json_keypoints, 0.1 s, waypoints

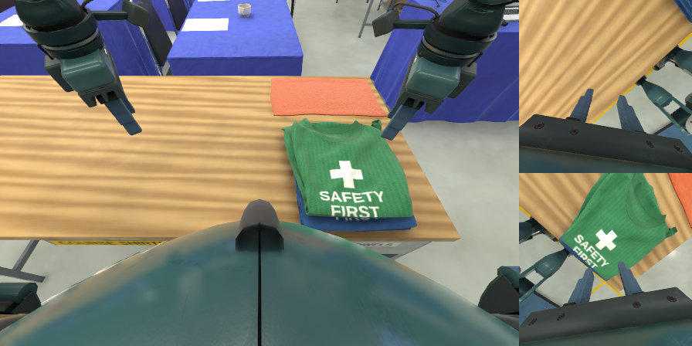R 392 -237 1057, 7 -1 -100, 86 -50 7, 44. L 396 229 1066, 8 0 -100, -87 -49 -7, 44. Base. Head 0 54. Camera 102 0 1304, 59 0 -81, 0 -100 0
{"right": {"points": [383.7, -235.6, 1176.9, 364.5, -221.2, 1055.0, 420.0, -253.1, 1059.4]}, "left": {"points": [385.6, 229.1, 1185.1, 367.9, 213.2, 1063.2, 423.5, 244.4, 1067.9]}, "base": [0.0, 0.0, 0.000], "head": [0.000, 0.942]}

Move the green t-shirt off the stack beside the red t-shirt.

{"right": {"points": [384.1, -235.9, 1176.0, 364.9, -221.6, 1054.1, 420.7, -252.9, 1058.5]}, "left": {"points": [386.3, 229.1, 1184.9, 368.6, 213.2, 1063.0, 424.2, 244.4, 1067.6]}, "base": [0.7, -53.0, 0.000], "head": [0.016, 0.940]}
